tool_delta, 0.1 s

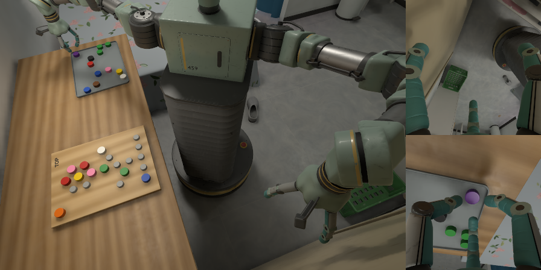R -733 731 1026, 0 100 0, -7 0 100, 41, tips 0 -28 146, 24 14 146, -25 14 147. L 216 532 142, 0 100 0, -97 0 23, 142, tips 0 82 147, 71 -41 147, -71 -41 147. Base. Camera 1574, -3 85 53, 100 4 0

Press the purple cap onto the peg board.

R498500519500500491499t500500500i500500500m500500500 L500500500500500500500
